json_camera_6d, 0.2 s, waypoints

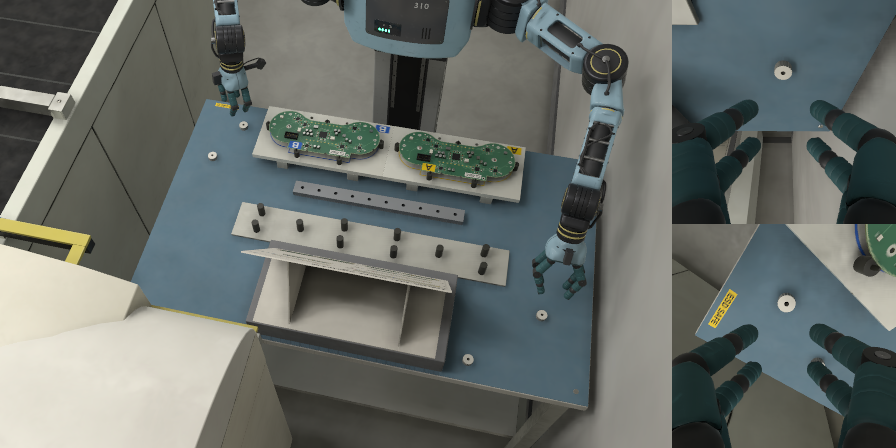R -273 -328 1851, -7 55 83, 46 76 -46, 40, tips 18 -28 131, 19 28 131, -19 29 131, -19 -28 131. L 492 140 1545, -8 85 53, 98 18 -13, 41, tips 19 29 131, 19 -28 131, -19 -29 131, -19 29 131. Base. Camera 1526, -3 -50 -86
{"right": {"position": [-0.273, -0.328, 1.851], "rotation": [0.887, -0.349, 0.303, 0.457, 0.761, -0.460], "gripper": 0.040, "thumb": [0.018, -0.028, 0.131], "index": [0.019, 0.028, 0.131], "middle": [-0.019, 0.029, 0.131], "ring": [-0.019, -0.028, 0.131]}, "left": {"position": [0.492, 0.140, 1.545], "rotation": [0.207, -0.504, 0.838, 0.975, 0.177, -0.134], "gripper": 0.041, "thumb": [0.019, 0.029, 0.131], "index": [0.019, -0.028, 0.131], "middle": [-0.019, -0.029, 0.131], "ring": [-0.019, 0.029, 0.131]}, "base": [0.000, 0.000, 0.000]}

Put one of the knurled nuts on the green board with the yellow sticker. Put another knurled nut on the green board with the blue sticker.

{"right": {"position": [-0.275, -0.322, 1.849], "rotation": [0.883, -0.358, 0.304, 0.465, 0.762, -0.452], "gripper": 0.041, "thumb": [0.018, -0.029, 0.131], "index": [0.019, 0.029, 0.131], "middle": [-0.019, 0.028, 0.131], "ring": [-0.019, -0.029, 0.131]}, "left": {"position": [0.490, 0.148, 1.545], "rotation": [0.208, -0.509, 0.835, 0.975, 0.177, -0.135], "gripper": 0.041, "thumb": [0.019, 0.029, 0.131], "index": [0.019, -0.029, 0.132], "middle": [-0.019, -0.029, 0.132], "ring": [-0.019, 0.029, 0.132]}, "base": [0.000, 0.000, 0.000]}
